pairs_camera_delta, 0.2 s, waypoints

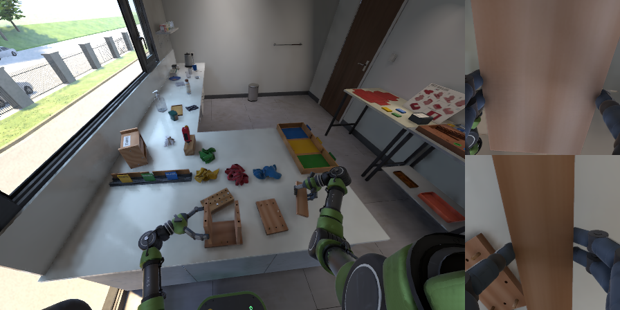R 399 229 890, -15 67 73, 96 29 -6, 53, tips 0 -34 144, 12 36 146, -12 36 146. L -120 301 706, 100 -6 6, -9 -69 72, 113, tips 0 64 146, 12 -66 147, -12 -66 147. Base. Head -6 43. Camera 1688, 0 -73 -69

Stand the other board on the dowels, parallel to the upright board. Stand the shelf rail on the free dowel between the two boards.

R: position x=+0 y=+0 z=+0 grip=-15 thumb thumb_x=+0 thumb_y=+37 thumb_z=-15 index index_x=+0 index_y=-33 index_z=-10 middle middle_x=+0 middle_y=-33 middle_z=-10 | L: position x=+0 y=+7 z=+5 rotation rx=+0.0 ry=+0.0 rz=-0.1 grip=-14 thumb thumb_x=+0 thumb_y=-45 thumb_z=-1 index index_x=+0 index_y=+38 index_z=+1 middle middle_x=+0 middle_y=+39 middle_z=+1 | base forward=+0 left=+0 turn_left=+0.0
